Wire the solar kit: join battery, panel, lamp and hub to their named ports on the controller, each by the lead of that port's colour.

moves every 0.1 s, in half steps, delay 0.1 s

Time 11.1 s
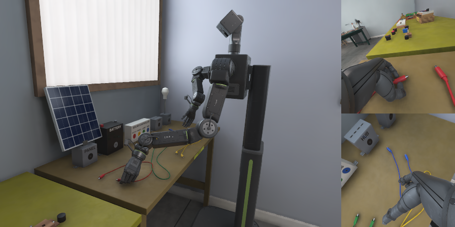C512 R524586598440564452516568572081t513490603i518589604m503590605r489590602l476588586e556504662 L451619449454589499498500600005t515473590i515448592m505463562r492466556l482467550e545565485

hold
Lt499499500i499500500
Lt499499499i500504499r500500499l500500499
Lt500490495i502511494m500500498r500500498l500500498
Lt502483490i504517489m500500497l501500498
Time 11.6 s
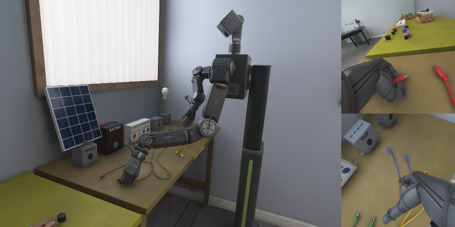C512 R524586598440564452516568571081t513490603i518589604m503590605r489590602l476588586e556504662 L451619449454589499498500600003t515473590i515450591m505463562r492466555l482467550e544565485

Lt502482489i504517488r500500497l501500498
Lt502481490i504517490m500500497l501499498
L504502500r500500498
Lm500500497r500500498l500500498
Lt501484491i503515490r500500498l500500498
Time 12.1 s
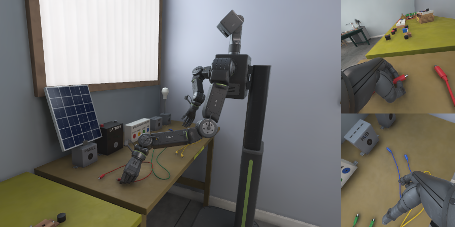C512 R524586598440564452516568571081t513490603i518589604m503590605r489590602l476588586e556504662 L451619449454589499498500600000t515471589i516453590m505463558r492466552l483466547e544565485

Lt501486492i503513492m500500497r500500498
Lt501488494i502512494r500500498l500500498
L502494500t501490495i502510495m500500498r500500498
L502478500t501490496m500499498r500499498l500499498e505498490
L502458500t500491496i501509495
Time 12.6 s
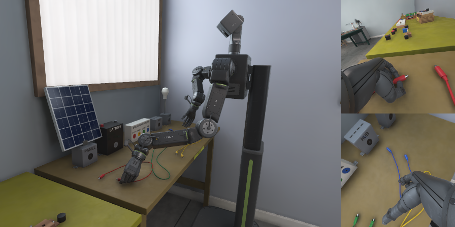C512 R524586598440564452516568571081t513490603i518589604m503590605r489590602l476588586e556504662 L451619449454589499498500600001t515471589i516452591m505463554r492466549l482467544e545565485

L502442502502500500500t500495498i501506497r500499499
L501436518504502500500t500498499i501503498r500499499l500499499
L498438542508508498500i500502499
L492450573514514495500m500500501l500500501
L487470599520518495500t501495498i501504498l500500501
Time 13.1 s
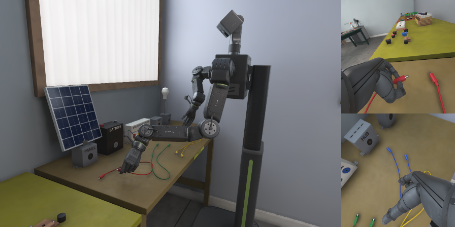C512 R524586598440564452516568572081t513490603i518589604m503590605r489590602l476588586e556504662 L451609452454589501499498600003t515473590i515452591m505462553r492465548l482465543e547565483

L484486617526522493500t501493498i501506497r499499500e489506527
L484494627526522493500t501492497i502508496m500500499e486504531
L485494629528524493500t501494497i501507496l500500499
L485496629528524493500t501493497i502508496
L483496629528524493500t501492497i501509495r500500499
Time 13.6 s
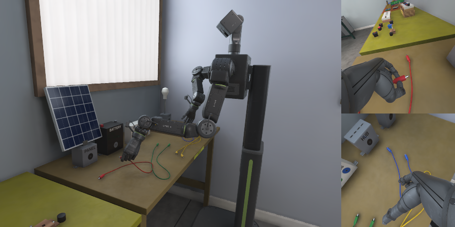C512 R524586598440564452516568572081t513490603i518589604m503590605r489590602l476588586e556503662 L447605478461589524514480597002t515472589i516452591m505462553r491464547l481465543e545566489

L483496629528524493500t501491496i502510494
L483496629528524493500t501490496
L483496629528524493500t501489495i501511494
L480498625526524493500e461492528
L478502619524522493500t502490496i498510495e457488516
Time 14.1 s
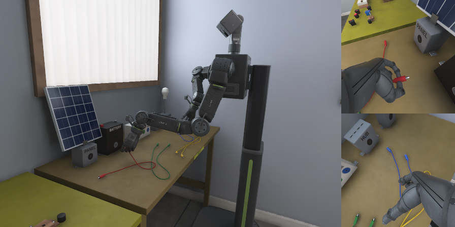C512 R524586598440564452516568572081t513490603i518589604m503590605r489590602l476588586e556504662 L444604506472584547528461588001t514471590i520453591m505462553r491464547l481465543e539567498

L471508600520518495500t503491496i496508495e453484516
L464518576516512497500t504493497i495507496e451482525
L461522552t504494497i496506496
L462524534t503495498i500504498
L471518519t502495498i501503499
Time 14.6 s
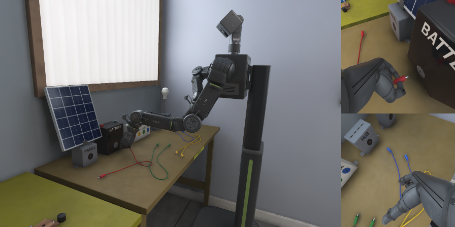C512 R524586598440564452516568572081t513490603i518589604m503590605r489590602l476588586e556504662 L437607524480579558536450579002t516473590i515453591m505462553r491464547l481465543e530564503

L484510509500500500500m500500501r500500501l501500501
hold
Lt500496498i500503498
Lt499497499m500500502r500501502l500501501
Lm500501503l500501502
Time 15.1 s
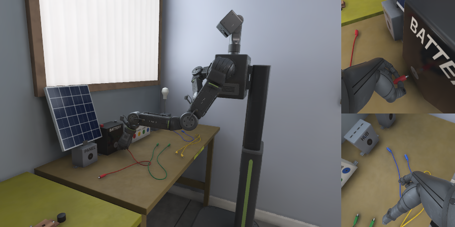C512 R524586598440564452516568572081t513490603i518589604m503590605r489590602l476588586e556504662 L434609526480579559536450579003t516472590i515452592m505462554r491464548l482465543e527562506

Lt500497499r500501502
Lt501496498
Li501504498
Lm500499499r500499499
Ll501500499
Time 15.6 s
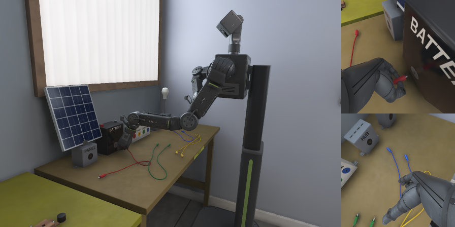C512 R524586598440564452516568571081t513490603i518589604m503590605r489590602l476588586e556504662 L434609526480579559536450579002t516472590i515452592m505463556r491465550l482466545e527562506

Lt500495499i501505498
Lm500500499r500500499
Ll500499499
L500498500
L494498502500502500500t500496498i500504498
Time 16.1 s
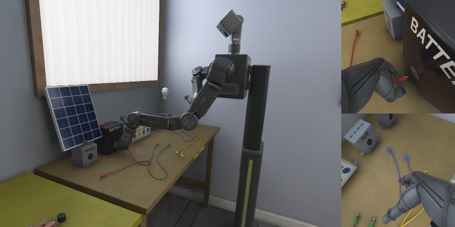C512 R524586598440564452516568571081t513490603i518589604m503590605r489590602l476588586e556504662 L434609526480579559536450579002t516472591i516452592m505463555r491465549l482466544e527562506

L488498505t500497498l500500501
L486498507m500500501r500500501
L486498507500502502500i501503498
L488498505m500500502l501501501
L490498505i501504498
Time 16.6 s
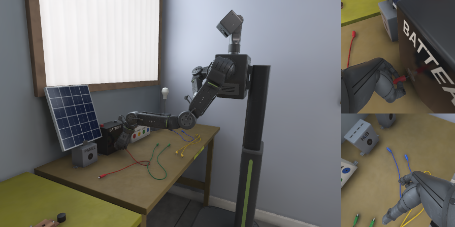C512 R524586598440564452516568571081t513490603i518589604m503590605r489590602l476588586e556504662 L431610527481579559537450579003t515473590i515452592m505463555r491465549l482465545e524560506

L490498505t501496499
L490498505i501505498m500500499l500500499
L494498504t501495498r500500499l500499499
Lm500500498
Lt501494498i500506497m500500498r500499498l500499499
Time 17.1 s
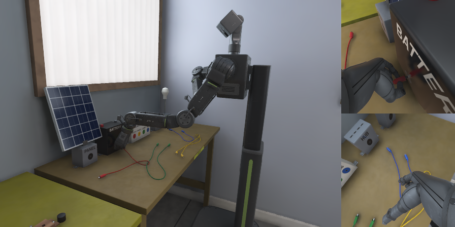C512 R524586598440564452516568572081t513490603i518589604m503590605r489590602l476588586e556504662 L429610528481578559537450578002t515472590i516452592m505463556r492465549l482466545e522559507

Li501507496
Lt502493497m500499498l500500499
Lt502492497i501508496r500500499l500500499
Li501508495
Lt502491496i501509495
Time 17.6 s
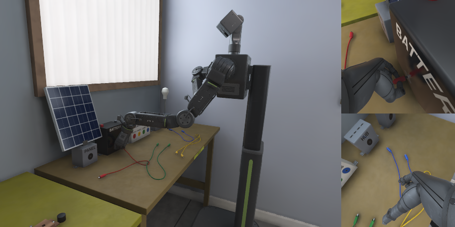C512 R524586598440564452516568572081t513490603i518589604m503590605r489590602l476588586e556504662 L429610528481578559537450578002t515472590i515452592m505462553r492464547l482465543e522559507

hold
Li502508496
hold
hold
L498496504t503486494i502514492m500501501
L494496508t504480488i503519486
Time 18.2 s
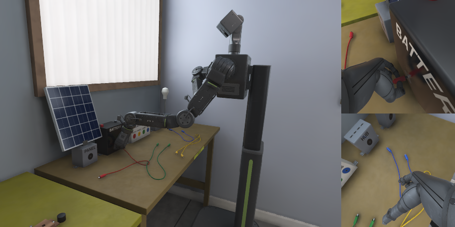C512 R524586598440564452516568572081t513490603i518589604m503590605r489590602l476588586e556504662 L429610528481578559537450578002t515471590i517452592m505462553r492464547l481465543e522559507

L491496510
L489496513t504479488i504519486
L487496513m500499499
L487496515t505480488
L485496517
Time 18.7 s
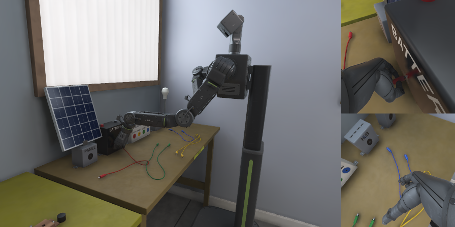C512 R524586598440564452516568572081t513490603i518589604m503590605r489590602l476588586e556504662 L428609529481578559537450579000t513470590i515452591m505462553r492464547l481465543e520558508

L487496517
L489496515t504480488
hold
L489498513500502500500
hold
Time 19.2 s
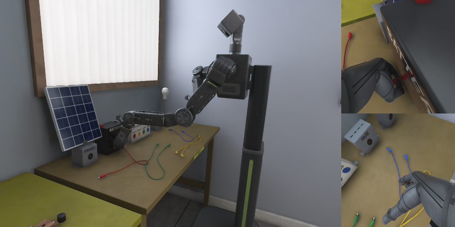C512 R525586598440564452516568572081t513490603i518589604m503590605r489590602l476588586e556503662 L427609529480579559536450579001t513470589i515452591m505462553r492464547l481465543e519557509

hold
hold
L498498504
L506498498
L508498498
hold
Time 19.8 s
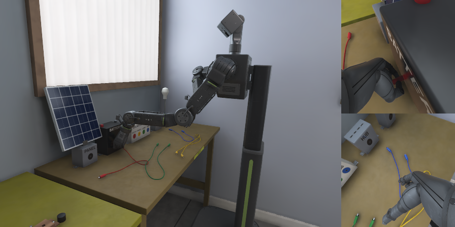C512 R524586598440564452516568572081t513490603i518589604m503590605r489590602l476588586e556504662 L427609529481579559537450579001t513470589i515452591m505462553r492464547l481465543e519557509

L504498500
hold
hold
Lt502482489i504518488
Lt501486492i503515491m500500499r500499499
Lt500491496i502510495l500499499
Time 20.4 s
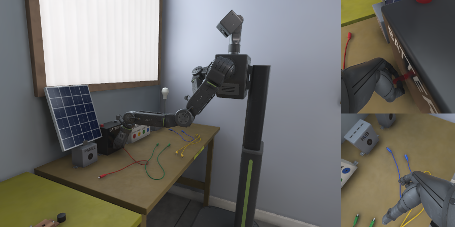C512 R524586598440564452516568571081t513490603i518589604m503590605r489590602l476588586e556504662 L427609529481579559537450578001t514470590i515452592m505462552r492464547l481465543e520558509

Lt501490495i502511494
Lt501488493i502514492
Lt501485491i502515490m500500501l501500500
Lt502483490i502517488
L500498502t501491496i501509495l500500501
L496498504t501500500i501500500m500500499l499500500
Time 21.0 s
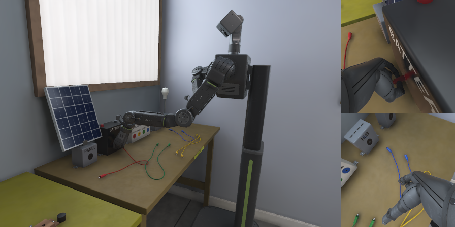C512 R524586598440564452516568572081t513490603i518589604m503590605r489590602l476588586e556504662 L428609529481579559537450578001t514471590i516452592m505462552r492463546l482464542e520558508

L494498504t500501500i500499500m500500499
Lt500502500i499498500
Lt500502500i500498500
Lt500503500i500497500m500500501l501500500
Lt500508501i499492499m500501504r500502502l501501503
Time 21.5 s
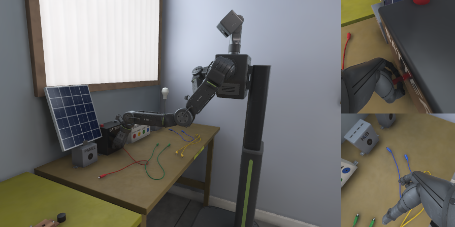C512 R524586598440564452516568571081t513490603i518589604m503590605r489590602l476588586e556504662 L426609529481579559537450578005t514473590i517449592m505462552r492463546l481464542e519557509

Lt500506501i498494499m500501505r500503504l501502504
Lt500503500m500500505r500502504l501502505
Li498500500m500500505r500501503l500501502
Lm500500505r500500505l500500501
Ri499500500m500494500r500499500 Ll500500501
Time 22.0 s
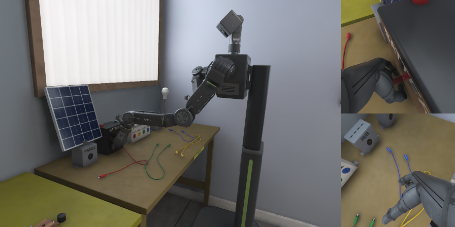C512 R524586598440564452516568572081t513490603i518589604m503590605r489590602l476588586e556504662 L427609529481579559537450578013t514479590i515443591m505462558r492466550l482466547e519557509

Ri497500500m500472495r500483501l501493503 Lm500501503
Ri496500500m501453477r501456489l503469505 Lm500500502r500500502l500500501
Ri496500500m502455463r502446464l506449489 Lm500500502l500500501
Rm502474466r502462455l505453465 Lm500500502l500500501
Rm501491480r501485464l504475460 Lm499500503l501501502
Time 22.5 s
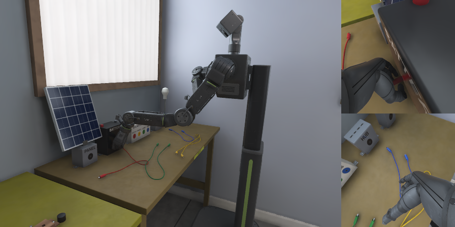C512 R524586598440564452516568571065t513490603i514589604m504545586r490548592l478558591e556504662 L426609529481579559537450578012t514478590i514443592m505463561r492466555l481466548e519557509

Rm500498492l501495474
Rm500499495r500500496l500501491
Rm500500496r500500498
R502498500t500502501i500497501l500500498 L502498500
R502492500t500508501i500492499 L508488492502500502500
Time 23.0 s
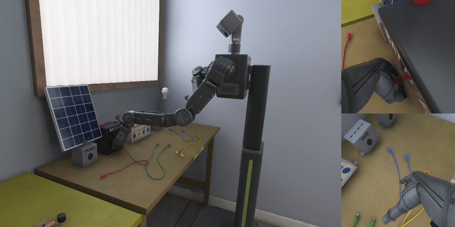C512 R524586598440564452516568572060t513489603i513588604m505536563r491533557l482533551e556504662 L426609529481579559537450578012t514478590i514443592m505464563r492466555l482467550e519557509

R502484500t500511498i500488493 L515474479502500506500
Rt500512494i500488489 L530458466503500510500m501500500
Ri500490487 L548446458503500514500m501500499
Ri500490492 L576442454505500516500
Ri501489496 L600442453509500516500m500500499e607542444
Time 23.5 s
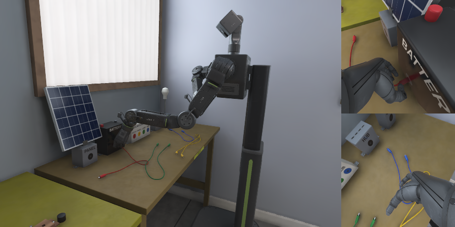C512 R524584598440564452516568571034t516507603i513571595m505536562r491533555l482533550e556502662 L430604525478577560539451578012t514478590i514443592m505464564r492466555l482467550e525561505

Rt498495491i501490499 L620452456515498513500e625540442
Rt499500487i501495500 L632464459519496511500e632526427
Rt500507490i501495500 L638474465522494509500e641516433
R502498500t501511494 L640478467522494509500e645502429
Rt501510497 L641478469524494509500e647488432
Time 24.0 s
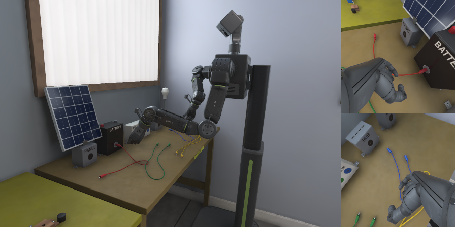C512 R524584598440564452516568571027t513508593i514559591m505536562r491533555l482533550e556502662 L453594516469569566542448574012t514478590i514443592m505464563r492466555l482467550e551568492

Rt501510499i500499500 L641478469524494507500e650470426
Rt500503499i501495498r500501499 L641478469524494507500e653454430
Rt500498500i499500500r500501500 L641480469524494507500e655434430
Rt500501500 L637480469524494507500e651418434
Rt500503500i499502501 L631480471522494507500e641398433
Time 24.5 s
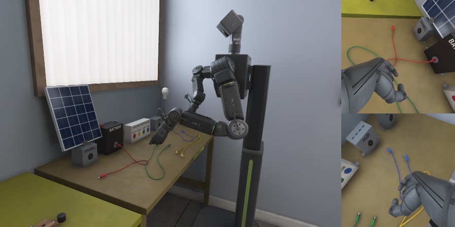C512 R524584598440564452516568571014t514518590i515554590m505536562r491534555l482533550e556502662 L482590510462555574542439567012t514478590i514443592m505464563r492466555l482467550e582562478

L611484474520494505500e616402448
Rt500505498i501494498m500500499r500500499 L587488482516496505500e588420467
Rt500501500i500501500m500500501r500499500 L553492487
Ri500501500m500500501
Rm500500501r500500501 L508498498
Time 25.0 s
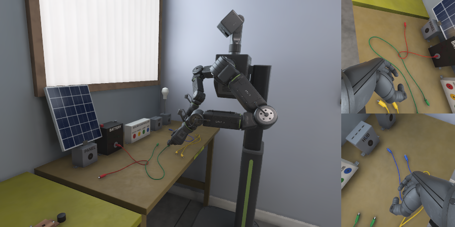C512 R524584598440564452516568571010t514523589i515554590m505536562r492534555l482533550e556502662 L503586505457543579542432560012t514478590i514443592m505464563r492466555l482467550e605545469

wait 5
L502500500
hold
hold
R502500498498500500500 L502500500
R505506490492504494500
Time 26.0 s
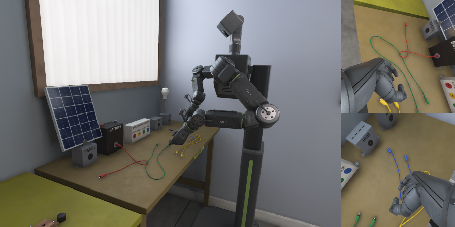C512 R524584598440564452516568571012t514522590i514557591m505536563r492534556l482533550e556502662 L504586505457543580542432560012t514478590i514443592m505464563r492466555l482467550e606544469

R511516471479512487500
R517526445465522474500
R524530413444532463500e495544484
R524528383425546450500
R519514355407560439500 L502500500
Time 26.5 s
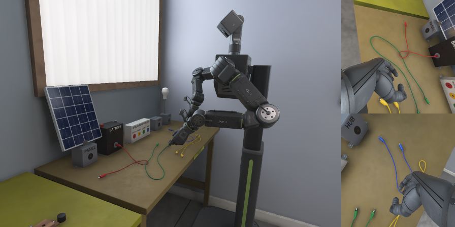C512 R526588590443563447531576557012t514522590i514557591m505536563r492534556l482533550e556507661 L504586505457543580542432560012t514478590i514443592m505464563r492466555l482467550e606544469

R504490334388578428500e511586477
R475456323374594420500e517596473
R433424331359612411500e524602469
R385398364351628405500e534608462
R340390418345644398500e542606460
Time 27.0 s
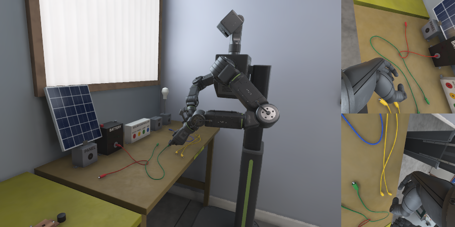C512 R525584557437547438575556466012t514522590i514557591m505536563r492534556l482533550e557524656 L504586505457543580542432560012t514478590i514443592m505464563r492466555l482467550e606544469

R309398488342654394500e548602458
R300426554342658390500e548594456
R315466610348658390500e548584454
R351512640354652389500e546576454
R397552649364644393500e538562454
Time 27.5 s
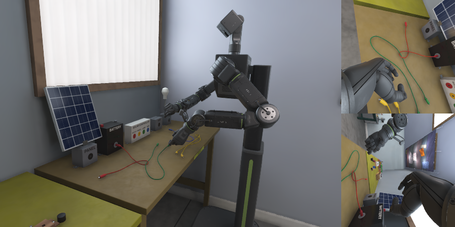C512 R487566554420551469491439421012t514522590i514557591m505536563r492534556l482533550e565543647 L504586505457543580542432560012t514478590i514443592m505464563r492466555l482467550e606544469

R445584641377634398500e532552456
R486602621393622405500e526542461
R519610595411608412500e520536463
R542602568428592422500e516528469
R552588545445576433500e513522473
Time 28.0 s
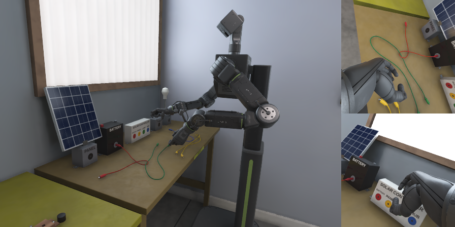C512 R475583582447581475416454530012t514522590i514557591m505536563r492534556l482533550e571553639 L504586505457543580542432560012t514478590i514443592m505464563r492466555l482467550e606544469

R551568527459558446500e509516480
R541546516474540461500e505510486
R524524509487522479500
R512510503
hold
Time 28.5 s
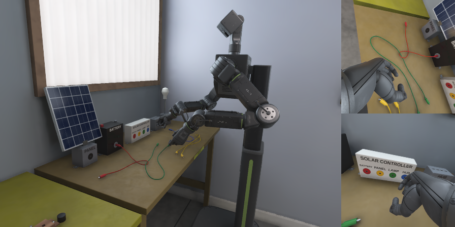C512 R484597588467588467428499570012t514522590i514557591m505536563r492534556l482533550e573557635 L504586505457543580542432560012t514478590i514443592m505464563r492466555l482467550e606544469

hold
hold
hold
B500505501
B501512503
B501521505
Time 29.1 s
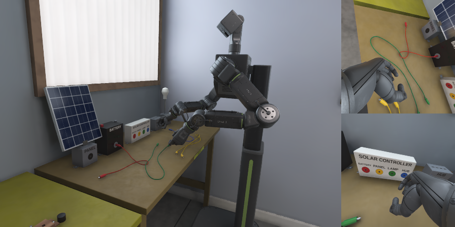C512 R484597587467589467429500570012t514522590i514557591m505536563r492534556l482533550e573557634 L504586504457543579542432560012t514478590i514443592m505464563r492466555l482467550e606544468

B501529507
B501537509
B502544510
B502551512
B503556513
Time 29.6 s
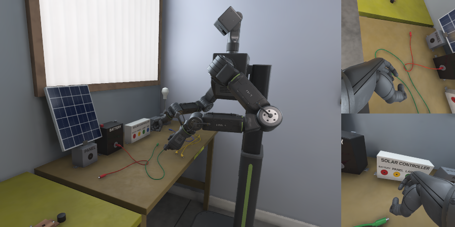C512 R475597568468589466427500568012t514522590i514557591m505536563r492534556l482533550e564557620 L497586486455543578541432561012t514478590i514443592m505464563r492466555l482467550e601544455

B503561514
B503564515
B502567516
B502569517
B502570517
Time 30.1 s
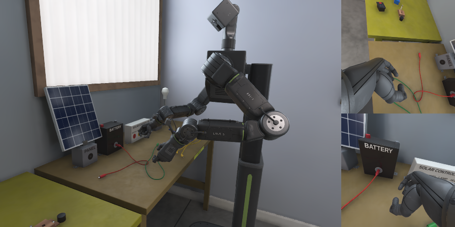C512 R460597532470589465424500564012t514522590i514557591m505536563r492534556l482533550e547557590 L486586451451543576537432563012t514478590i514443592m505464563r492466555l482467550e593544427

B502569516
B503567516
B503564515
B503561514
B502556513
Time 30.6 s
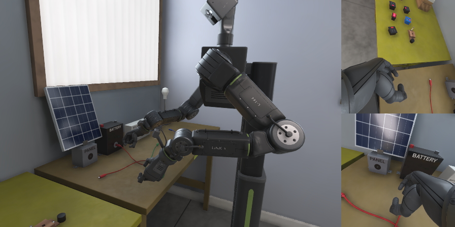C512 R446597492472589463420500560012t514522590i514557591m505536563r492534556l482533550e529557555 L477587413446543573534432565012t514478590i514443592m505464563r492466555l482467550e585544395

B502551512
B501544511
B501537509
B501529507
B502522505
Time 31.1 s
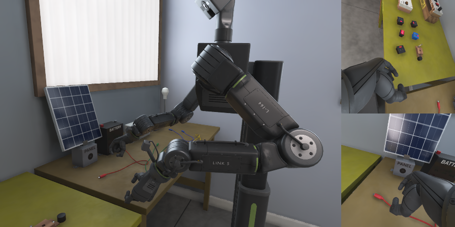C512 R439597465474589462418500557012t514522590i514557591m505536563r492534556l482533550e519557530 L472587387444543571531432566012t514478590i514443592m505464563r492466555l482467550e580544372

B501513503
hold
hold
hold
hold
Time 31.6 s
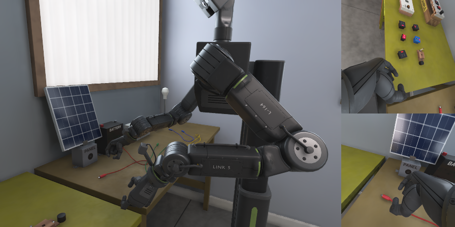C512 R437597461474589462417500556012t514522590i514557591m505536563r492534556l482533550e516557524 L471586383443543570531432566012t514478590i514443592m505464563r492466555l482467550e579544366

hold
R496512499
R491528505
R486546510500502500500
R482556514502502500500
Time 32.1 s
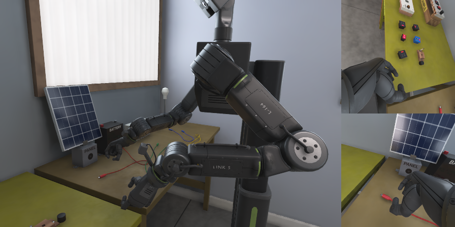C512 R436600461474589462417500556012t514522590i514557591m505536563r492534556l482533550e516557523 L471586383443543570531432566012t514478590i514443592m505464563r492466555l482467550e579544366

R482554512
R485544508
R491526505
R497512504
hold
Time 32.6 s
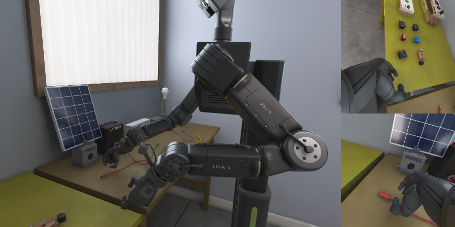C512 R433609463474589463418500557012t514522590i514557591m505536563r492534556l482533550e516558520 L471586383443543570531432566012t514478590i514443592m505464563r492466555l482467550e579544366

R502498500500500498500
R502498500
hold
hold
R493510489
R485522478500502502500
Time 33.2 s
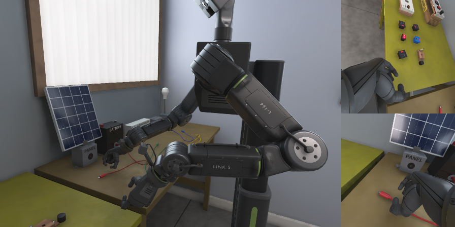C512 R433610463475590463418500557012t514522590i514557591m505536563r492534556l482533550e516558519 L471586383443543570531432566012t514478590i514443592m505464563r492466555l482467550e579544366

R480534469e480498455
R482540471t501503500i500498500
R487540480t500505500i500496500
R493536489
R501524496t500503500i500496500
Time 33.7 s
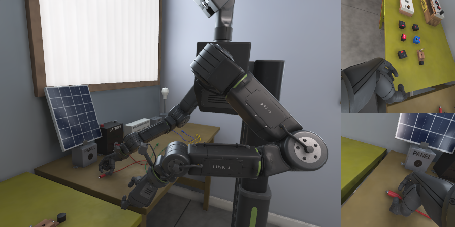C512 R429616458474589464418500558009t514524590i514555591m505536563r492534556l482533550e513558511 L471586383443543570531432566012t514478590i514443592m505464563r492466555l482467550e579544366

Ri500496500
Rt500501501i500496501
hold
Rt499502501i500497501
Rt500501499i501497498r500500499
